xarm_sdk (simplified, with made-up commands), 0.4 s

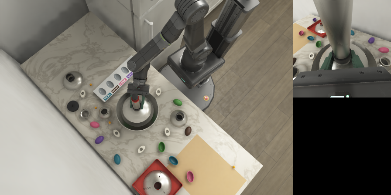R 544 70 170, 58 61 -54, 72 -69 1, 46. Camera 672 336 1266, -17 -24 -96, -81 59 0
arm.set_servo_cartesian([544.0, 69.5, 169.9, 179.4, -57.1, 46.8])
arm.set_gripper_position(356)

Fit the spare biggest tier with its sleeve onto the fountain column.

arm.set_servo_cartesian([544.0, 69.3, 165.1, 179.4, -57.1, 46.8])
arm.set_gripper_position(526)
